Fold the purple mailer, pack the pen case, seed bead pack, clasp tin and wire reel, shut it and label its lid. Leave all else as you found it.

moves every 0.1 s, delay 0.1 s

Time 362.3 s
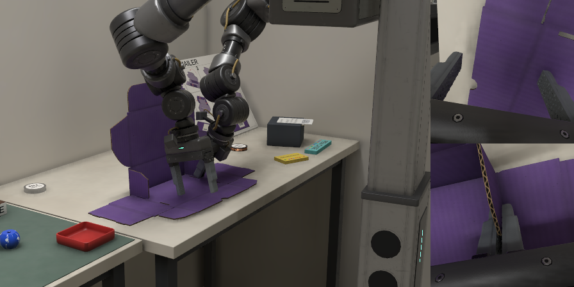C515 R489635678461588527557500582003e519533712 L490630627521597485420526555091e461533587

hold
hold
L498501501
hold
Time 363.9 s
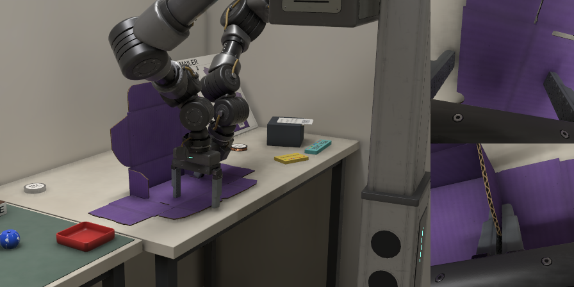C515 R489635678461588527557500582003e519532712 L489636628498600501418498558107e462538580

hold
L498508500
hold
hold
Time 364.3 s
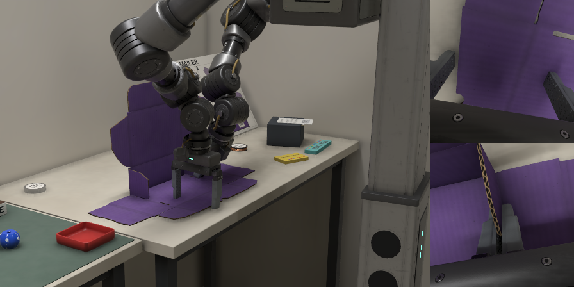C515 R489635678461588527557500582003e519532712 L489636628498600501418498558107e462538580

L498508500500500499494
hold
hold
L499509500499500499494
hold
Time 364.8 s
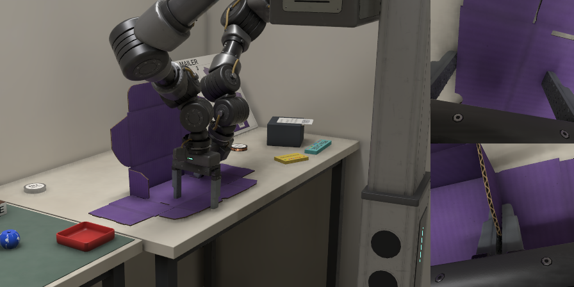C515 R489635678461588527557500582003e519532712 L489636628498600502418498557102e461538580

L499509500499500499494
hold
hold
hold
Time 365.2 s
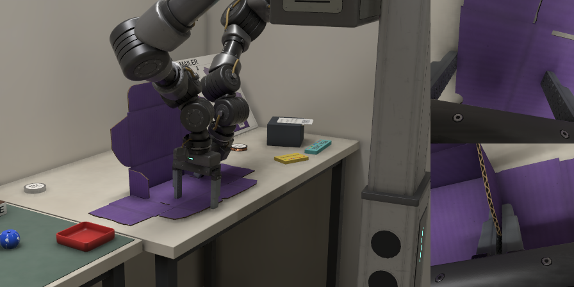C515 R489635678460588527557500582003e519532712 L489636628498600501418498558100e462538580

L499508500500500499504
hold
L498509500499500499504
L498509500499500499504
L498508500499500499490
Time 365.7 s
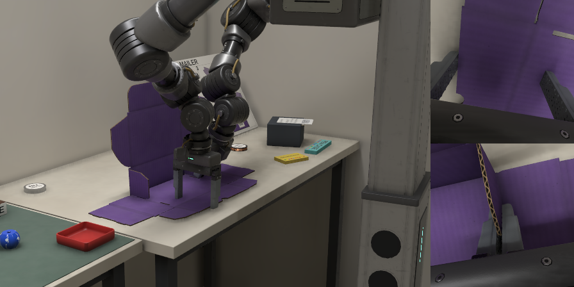C515 R489635678460588527557500582003e519532712 L489636628498600501418497558098e462538580

L498509500499500499493
L497509501499500499500
L496509502
hold
L495508503
hold
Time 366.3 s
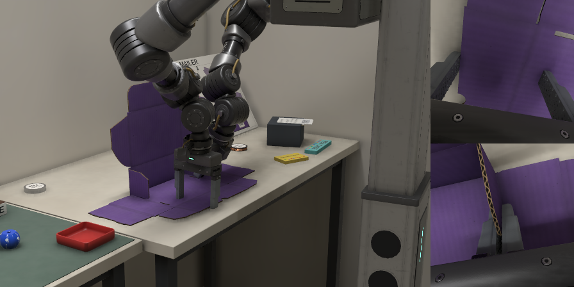C515 R489635678460588527557500582003e519532712 L489636627498600501418497558093e462538580

hold
L495508503499500499500
L495507503498500497500
L495506503497500495500
L495505503496500494500
L495504503495500494500
L495504503495500493500
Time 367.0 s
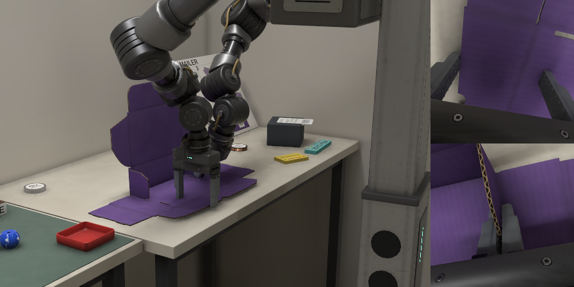C515 R489635678460588527557500582003e519532712 L489636627502600498418502558093e462537582

L494503503494500491500
L494502503493500490500
L494501504492500489500
L494500504491499488500
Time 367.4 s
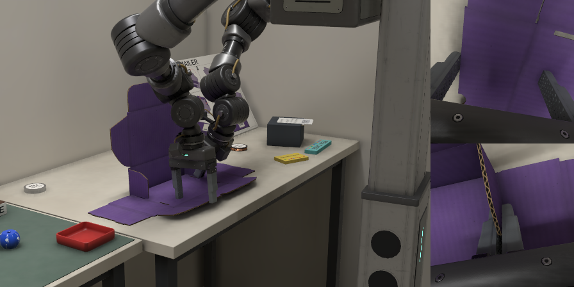C515 R489635678461588527557500582003e519533712 L489634627510599492419513558093e462536584

L493500505491499487500
L493500505491499487500
L493501505492499488500e512493530
R500511499 L493500505494499491500e509491525
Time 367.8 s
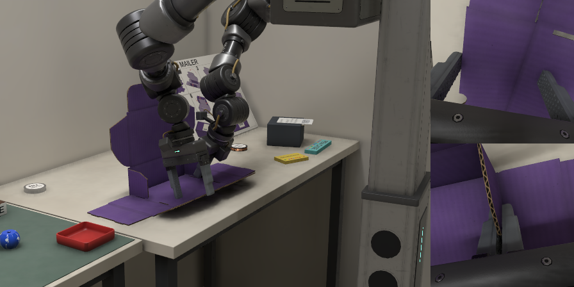C515 R489635678461588528557500582003e519533712 L488632628527594480423533555090e465533594

L493498505497499496500e502492513
L497498502502499502500e492495495
L504499497507499509500e485500476
L509499493507500510500
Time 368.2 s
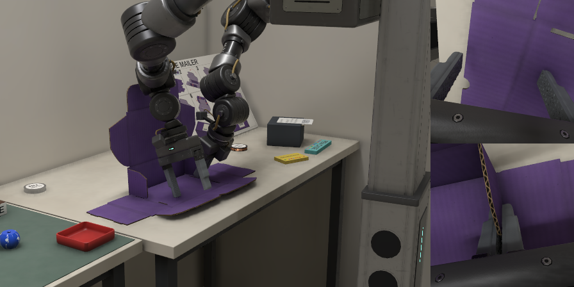C515 R489635678460588528557500582003e519533712 L487631629530593478424537554091e464531596

L506499495505500506500
hold
hold
hold
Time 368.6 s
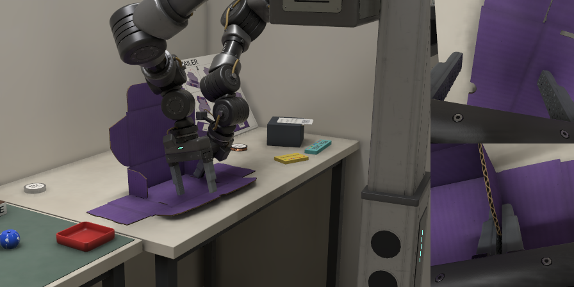C515 R489635678461588528557500582003e519533712 L490630627520597485421525556091e460531589

hold
hold
R500512499499499499490 L493499493504500506519
R500513499 L486497485509500512500
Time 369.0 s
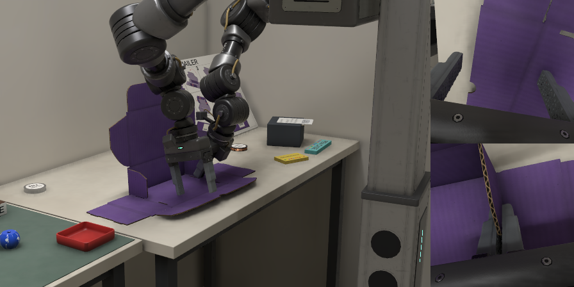C515 R489635678460588528557500582003e519533712 L489630627520597486421525556091e459531587

R500514499 L483498482512501515500
R500515499 L484501483512501516500
R500516499 L485509487511501516500
R500517499 L485514491511501514500
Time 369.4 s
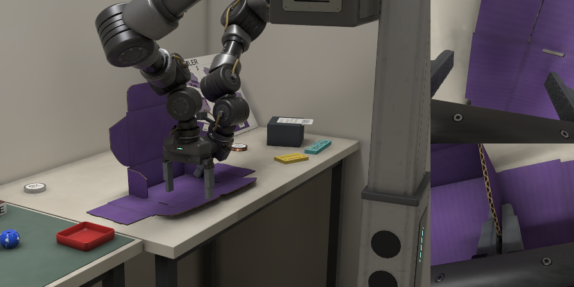C515 R489635678460588528557500582003e519532712 L484629620498600501419498559110e454532572

L485512498507500509500
L486503505503500504500
L488491508504500504500
L490481507506500506500e492490496
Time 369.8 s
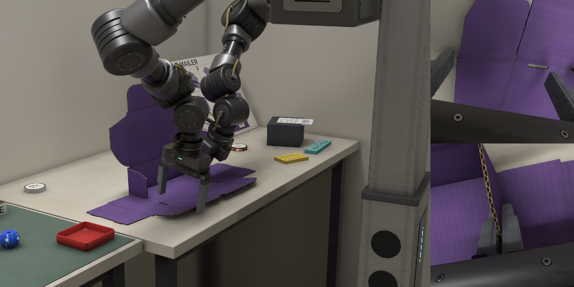C515 R489635678460588528557500582003e519533712 L479632619487599510421483559110e454533567

L488476508506499506500
L485477509505498502500
L482481511503498498500
L480484513501499496500
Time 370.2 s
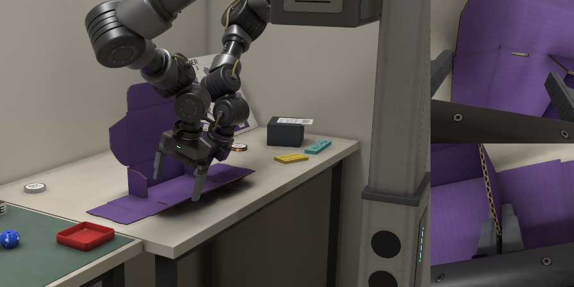C515 R489635678460588528557500582003e519533712 L476623621481597517421475556110e450528565

R500517499499499498500 L480489514499499494500
L479493514498499492500
L480498512496499491500
L481502511494500491500
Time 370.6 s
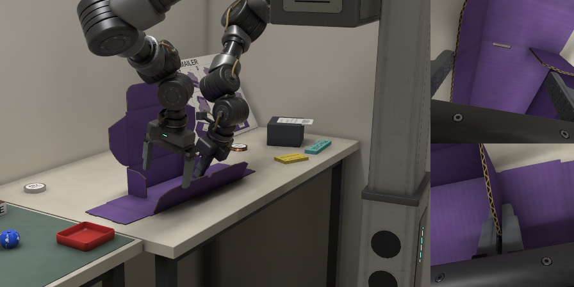C515 R489635678461588528557500582003e519533712 L469619625490598515418483555110e448523567

L485503508494500492500
L489502506495500493500
L493503503
L495505502
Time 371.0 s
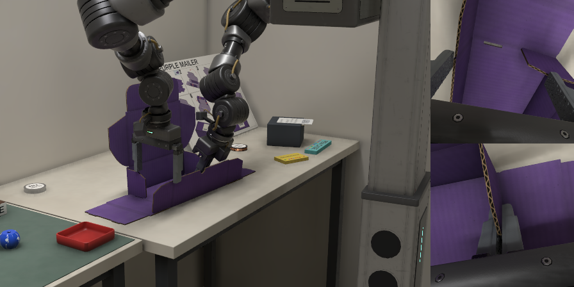C515 R489635678461587528558500582003e519533712 L465619627499600508417495556110e448521570

L497507502
L497509502
hold
hold
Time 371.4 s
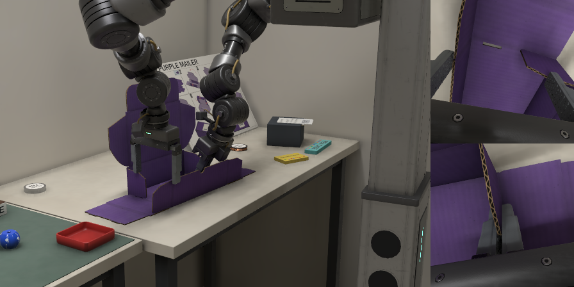C515 R489635678461587528558500582003e519533712 L465620627499600508418495556110e448522571

hold
R500516499499499499512 L496507502499500498492
R500514500
R500513500
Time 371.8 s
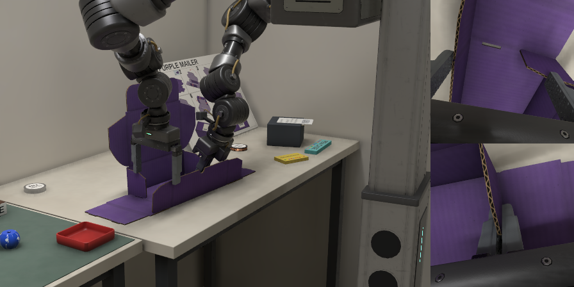C515 R489635678460587528558500582003e519533712 L465620627499600509418494556106e448522570

R496502501500500500500 L497502502500500500500
hold
R497502501500500499496
hold
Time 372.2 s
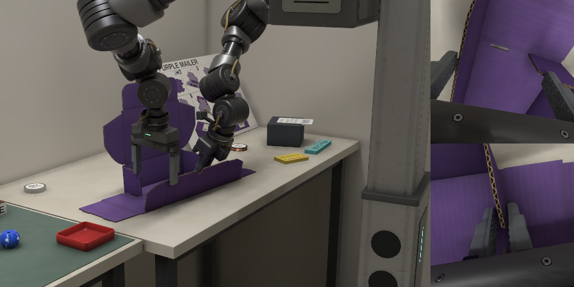C515 R488635679460587529558499582015e519533712 L464621628498600509418493556102e448522570

hold
hold
hold
R500502500
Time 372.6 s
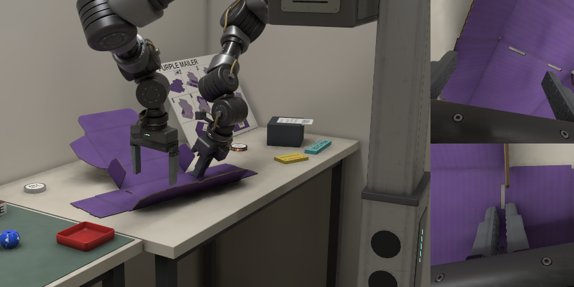C515 R488635679461587529558499582010e519533712 L464621628499600509418494556102e448522570

hold
R500502500500500500530 L502500499499502499508
L509499495496506498500
L515500493493511497500
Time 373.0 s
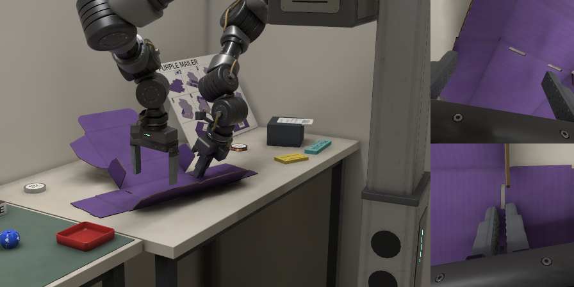C515 R488635679461587529558499582010e519533712 L465621627500600508419495558109e448522571

L517506494492512497500
L514514496493511497500
L510525499494509498500
L506529502496507499500
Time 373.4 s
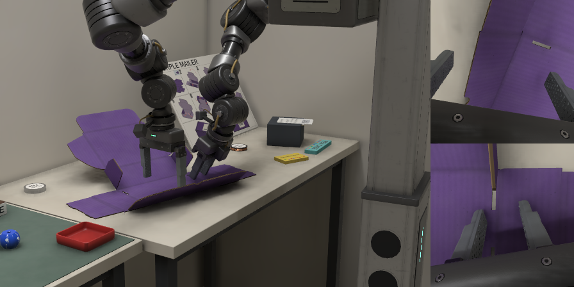C515 R489635679461587529558499582040e519533712 L471624625505600498429505570110e451524578

L503525502498504499500
L500516501
R499503500 L500511499
R499504500 L499509500
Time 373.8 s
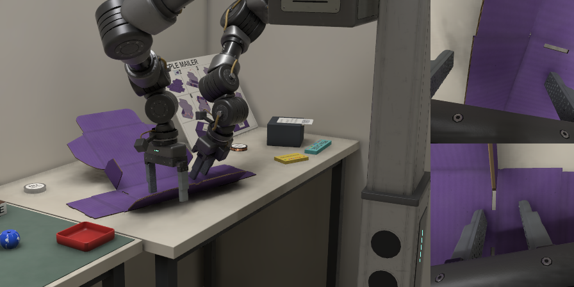C515 R488635679461587528558499582040e519533712 L472633626506600495432508573110e455529582

R499505500 L499508500
L500507501
R500505501500498499500 L503504501500499500500
R500505503500497499500 L507504502499497499500
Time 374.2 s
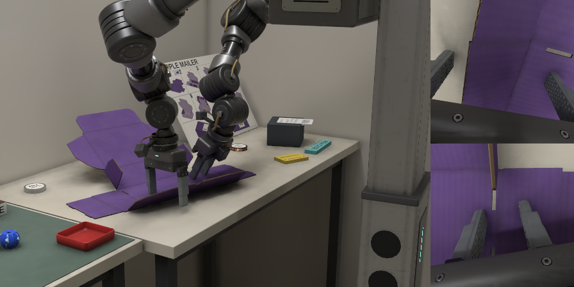C515 R488635679460587529558499582040e519533712 L472635626504600495432507573109e456530582

R501505505500495499500 L512504503499495499500
R502505508500493499500e502495510 L518504503499493498500
R503506510500491499500e504494513 L522504504499493497500
R503506512500491500500e504493513 L524503505499493497500
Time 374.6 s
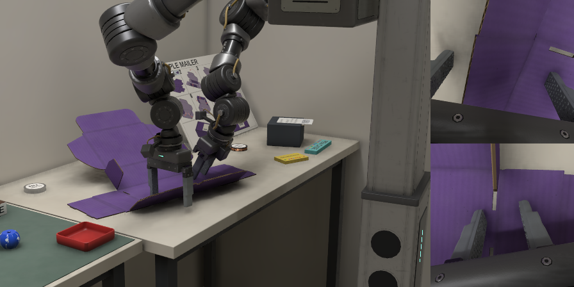C515 R489635680459587526552500585041e519531714 L475635627503600496427505568110e457531582

R503506512501491499500e502493511 L524503505498492497500
R502506512501491499500e502494510 L523503505498492497500
R502506510500492499500e503495509 L520503505499493497500
R501505510500493499500e504497508 L518503504499495497500
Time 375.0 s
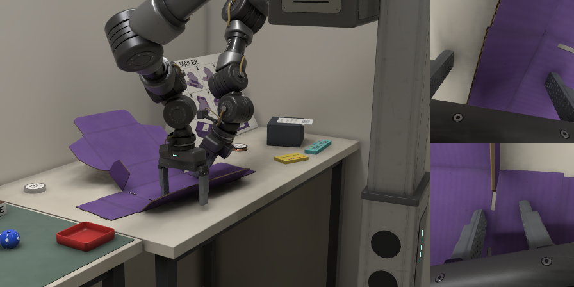C515 R490635683455587519540500592040e520527720 L484635629504600497418505557110e460535583

R501505508501495499500e505500506 L513503503498496497500
R501504506e506502505 L509503502498498497500
R500499504e507501507 L506504501
R498493504499501498500e509500511
